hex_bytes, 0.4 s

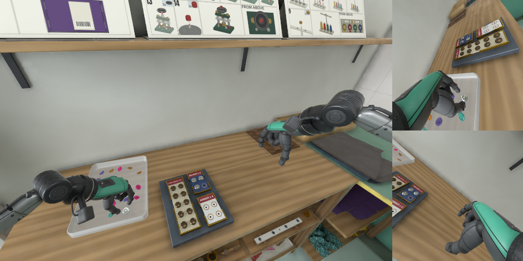R 241 320 372, 1 100 0, -36 0 93, 49, tips 15 3 125, 15 91 125, 6 43 74, -10 40 66, -22 39 60. L -231 483 288, 0 100 0, -63 0 -78, 13, tips 15 -27 125, 15 -66 126, 6 -43 74, -10 -40 66, -22 -39 60. Base. Head -6 26. Camera 521, 1 54 84, 100 -1 0

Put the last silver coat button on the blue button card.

8008008008008008007BB8008008008008008008008008008008008008008008007F98008DE800800800DF5800800800800800800800800800800800800800800800800800800800800
